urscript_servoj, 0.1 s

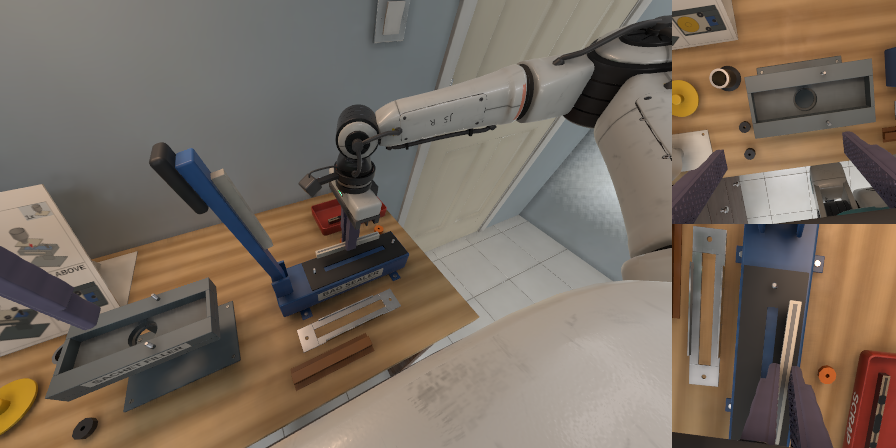R joints 110 43 -116 111 -81 74 -25, 427 -191 110, 1 0 -100, 100 -3 1, 11. L joints 116 61 -88 122 115 -104 64, 340 250 271, 0 0 -100, 0 -100 0, 128. Torso joints 329. Base. Head -24 47. Camera 142 -32 518, 62 -28 -73, -41 -91 0
servoj([1.9163, 0.7584, -2.0166, 1.9346, -1.4064, 1.2911, -0.4384]) # right
rq_move(233) # right
servoj([2.0331, 1.0678, -1.5348, 2.1335, 2.0065, -1.8154, 1.1256]) # left
rq_move(0) # left
set_torso([0.329])
set_base([0.000, 0.000, 0.0000])
set_head([-0.4176, 0.8216])

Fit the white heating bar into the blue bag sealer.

servoj([1.9064, 0.8001, -2.0383, 2.0070, -1.4515, 1.2779, -0.4363]) # right
rq_move(255) # right
servoj([2.0325, 1.0679, -1.5355, 2.1339, 2.0045, -1.8150, 1.1251]) # left
set_base([0.000, 0.000, 0.0003])
set_head([-0.4203, 0.8196])
